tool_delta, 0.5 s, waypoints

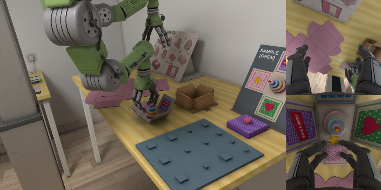R -30 448 922, -3 100 5, -87 0 -49, 34, tips 19 -25 146, 18 25 146, -18 26 146, -18 -24 147. L 46 227 1222, 0 100 0, 73 0 -69, 126, tips 18 74 147, 18 -74 147, -18 -74 147, -18 74 147. Base. Camera 476, -4 39 92, 99 10 0

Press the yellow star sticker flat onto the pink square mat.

R500500505500500502495t500501500i500498500m500498500r500500500 L499500500 B499500500
